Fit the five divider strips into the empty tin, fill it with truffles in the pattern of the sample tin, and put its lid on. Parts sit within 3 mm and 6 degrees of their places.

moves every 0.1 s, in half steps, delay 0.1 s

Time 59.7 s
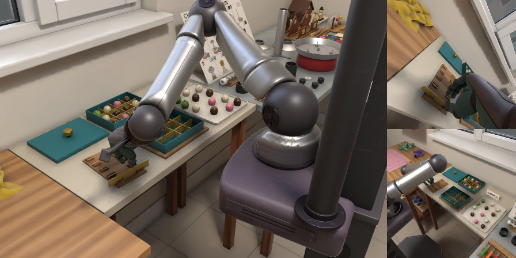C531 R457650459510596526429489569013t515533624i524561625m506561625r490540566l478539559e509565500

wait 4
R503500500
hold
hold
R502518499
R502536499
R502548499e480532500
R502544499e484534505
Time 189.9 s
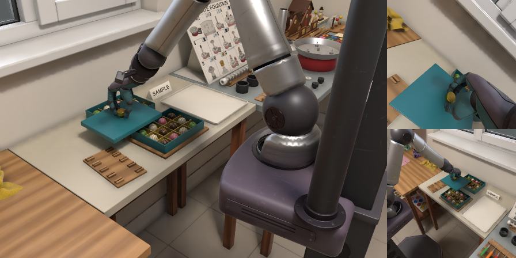C531 R448642511499600500417499555019t516531624i524566625m505564625r490542556l478542551e516522466

R629500516
R628498517
R623500518
R600510513
R570520507
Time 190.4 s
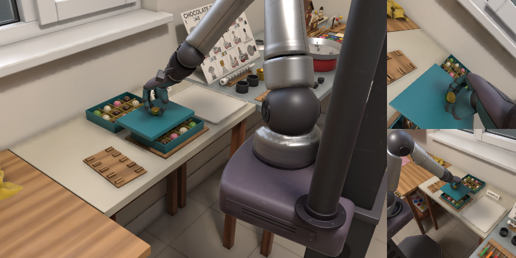C531 R474643515499600500417499555019t516531624i524566625m505564625r490542556l478542551e543521476

R538518504
hold
Rt501525490r500501499
hold
hold
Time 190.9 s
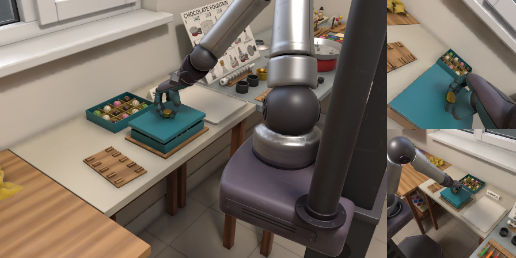C531 R481645516499600500417500555019t515531624i524566625m505564625r490542556l478542551e553523480

hold
hold
R500500497
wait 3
Rr500497502l501498502
hold
hold
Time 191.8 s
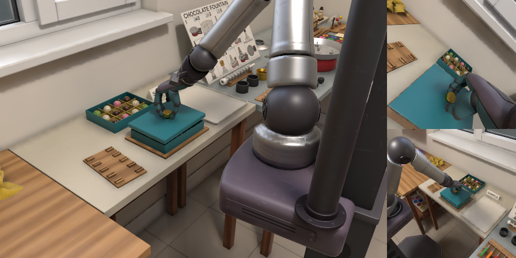C531 R481646516500600500417500555019t515531624i524566625m505564625r490541557l478540552e553523480

Rr500497501l502498502
Rr500498501
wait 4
R503498498497500502500
R504500499495500504500
R504502499
R503506498
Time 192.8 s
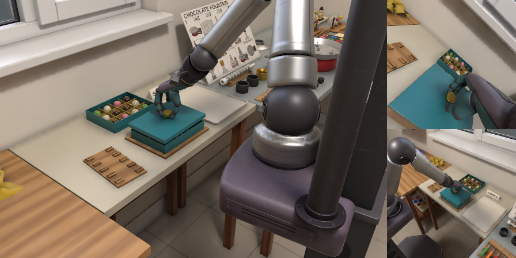C531 R481646516499600499417500555019t515531624i524566625m505564625r490538559l480538554e554524480

R502508499
R502508499
R502508499
R500508497
R500510497
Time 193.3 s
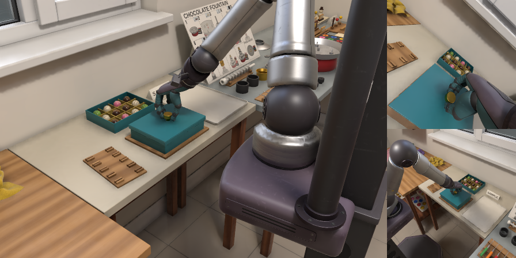C531 R481647516498600498417500555019t515531624i524566625m505564625r490538559l480538554e555525482

R502508499
hold
hold
R502500499
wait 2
Rt501519493i499490497m500490496l500500501
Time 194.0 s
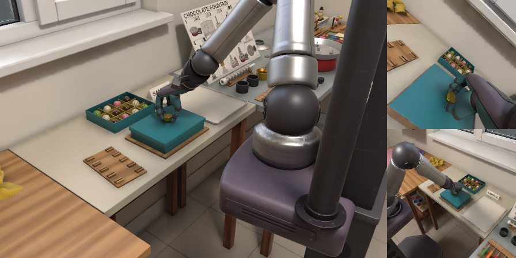C531 R481649516498600498417500555020t515530624i524566625m505564625r490538559l479538554e556527484

Rt500507498i499496499m500497499l500500501
Rt500499500i500501500m500501500l501500500
Rt500497500i500503500m500503500l501500500
Rt500495500i500505500m500505500
Rt500488500i500511500m500511500r500501503l500500502
Rt500490500i500508500m501509500r500500503l500500503
Rt500494500i500503500r500502506
Rm501501500
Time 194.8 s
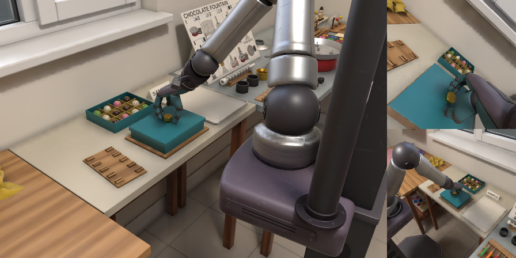C531 R481649516498600498417500555041t515520624i524576625m506574625r490538561l479538556e556527484

Rl500500501
hold
R500502497r500500501l500501501
R500506497
R500514497l500501501
R502520499
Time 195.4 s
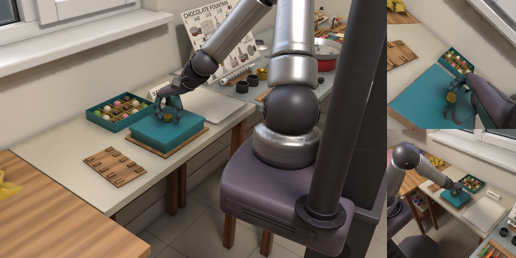C531 R481649516498600498417499555042t515518624i524575625m506575625r490540566l479538558e556527485

R502528499l500500501
R502532499t500500501m500501501
R502532499
hold
R503516498t500501501
